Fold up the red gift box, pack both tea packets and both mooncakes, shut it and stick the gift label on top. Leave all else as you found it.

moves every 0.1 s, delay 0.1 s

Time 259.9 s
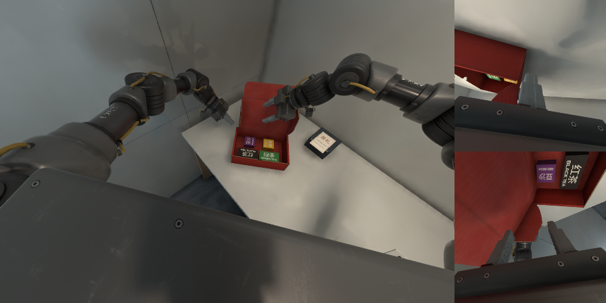C559 R540612367447577536490536407060e620554301 L509657387564575483517508598000e440574344

R520449525517497510500
R519463529515498508500
R515478531511499506500 L498500501
R509493521506500503500
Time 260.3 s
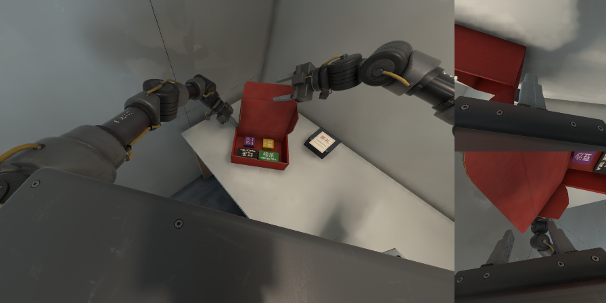C559 R547594379437560548488554417060e628551295 L513660387565574483516509598000e450578343

R504498509503500502500
hold
hold
hold
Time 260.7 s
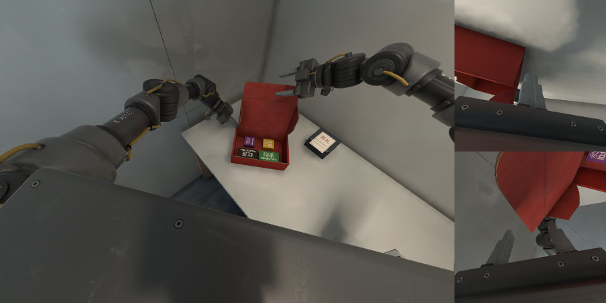C559 R549593382435557550487557419060e628553294 L513660387565574483516509598000e449578342

hold
hold
R499500501 L499501501
R499500500
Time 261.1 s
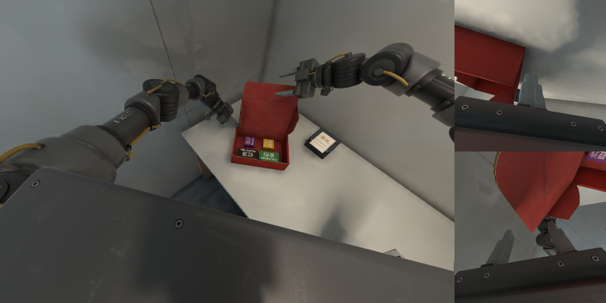C559 R549593382435557551487557419060e628553294 L513660387565574483516509598000e450578342

hold
hold
R501510506 L507505497
R503519512 L514510494
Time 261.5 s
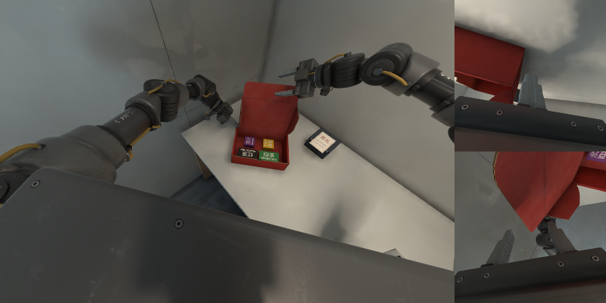C559 R549593382435557551487557419060e628553295 L513661387565574483516509598000e450579342

R504525515 L518513492
R503524512500500499480 L517511493
R499514495 L511507494
R495504475
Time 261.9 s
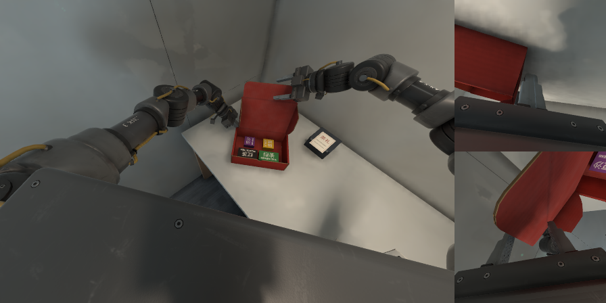C559 R550603387435557550488557419058e624557297 L519665384565574483516509598000e456582340

R494499463500500500500e520501482 L500499497
R495500463499500500460 L500499497
R497500477
R499502491
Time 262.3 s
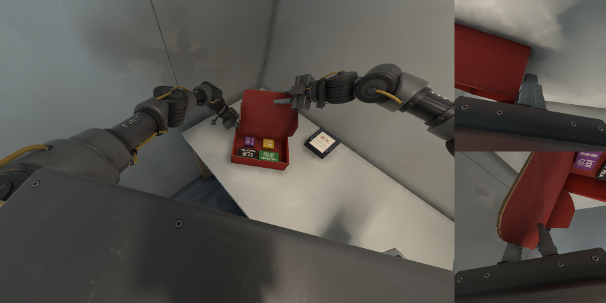C559 R548602375435557551487557419021e631558292 L520665384565574483516509598000e456582340

hold
R500498502503500500500 L499500500
R499501497514500498500
R499505492525500497500
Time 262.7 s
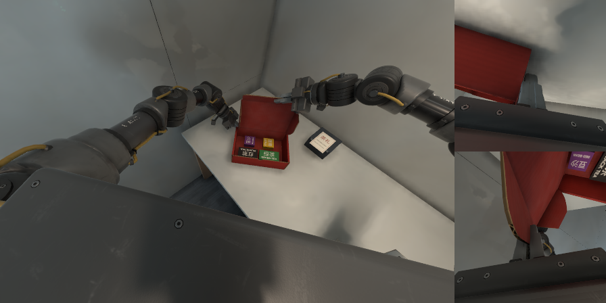C559 R548603373435557550488558419002e632558290 L520666383565574483516509598000e455582340

R500509490532501496500
R500510492533501495500
R499512494533501495500e504543476
R498513495532501495500
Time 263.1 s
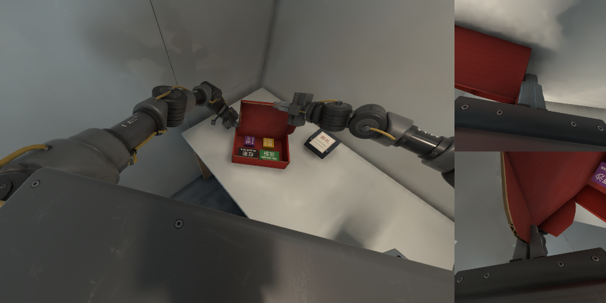C559 R547607370438536569493586450002e637571281 L520666383565574483516509598000e455582340

R499513496532501495500
R500514497532501495500
R500515499532501495500
R500516500531501495500
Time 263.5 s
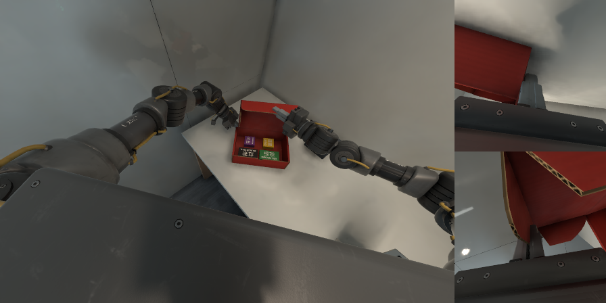C559 R547612368439506579499600492002e635588273 L520665383565574483516509598000e455582340

R500519504528501496500
R500521506522501496500
R500512505503501499500e491507504
R499501502484501502500e512484502
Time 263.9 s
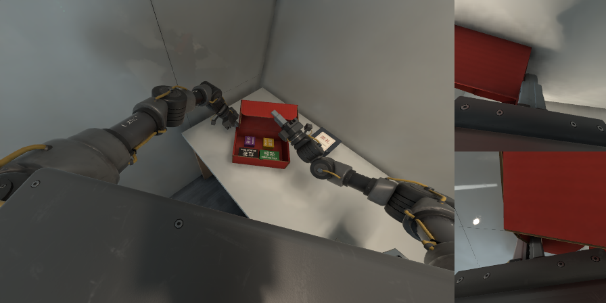C559 R548616370438480576503596528002e626603272 L520665383565574483516509598000e455582340

R499494499473501503500
R499491498472500503540
R499489502469499504540
R499487506466499505540
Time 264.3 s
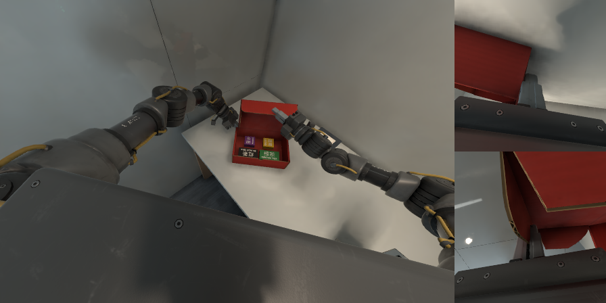C559 R547613370440503580500600496005e632594273 L520666383565574483516509598000e455582340

R500484508464500506540
R503483504466500505500e508448521
R515481488477500503500
R525480473489500501500
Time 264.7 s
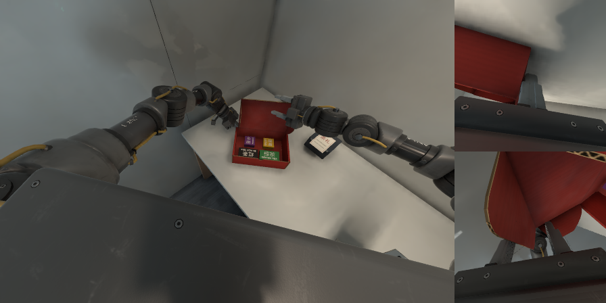C559 R548606372438534571493588452052e637576279 L520666383565574483516509598000e455582340

R520475476492500501500
R503469491488500502500
R483469513484501502500
R469472528481501501500
